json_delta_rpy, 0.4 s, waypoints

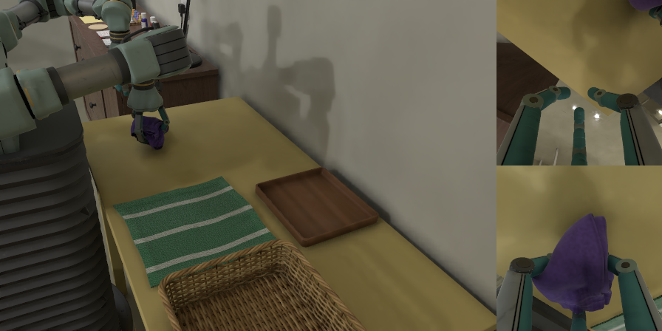R 409 104 44, 0 0 -100, 34 -94 0, 34, tips 0 -31 145, 20 11 145, -19 10 145. L 398 315 108, 0 0 -100, -28 -96 0, 32, tips 0 24 147, 21 -12 147, -21 -12 147. Base. Camera 191 -984 634, 37 76 -53, 91 -42 3

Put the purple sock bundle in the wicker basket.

{"right": {"position": {"x": 0.0, "y": -17.6, "z": 43.6}, "rotation": {"roll": -0.5, "pitch": 0.2, "yaw": 0.1}, "grip": 0.25, "thumb": {"thumb_x": 0.0, "thumb_y": -0.5, "thumb_z": 0.6}, "index": {"index_x": 0.3, "index_y": 0.5, "index_z": 1.4}, "middle": {"middle_x": 0.0, "middle_y": 1.0, "middle_z": 1.0}}, "left": {"position": {"x": 0.0, "y": -0.1, "z": 0.1}, "rotation": {"roll": 0.1, "pitch": 0.0, "yaw": 0.0}, "index": {"index_x": -0.1, "index_y": 0.2, "index_z": 0.0}, "middle": {"middle_x": 0.2, "middle_y": 0.0, "middle_z": 0.0}}, "base": {"forward": -0.2, "left": -0.2, "turn_left": 0.0}}
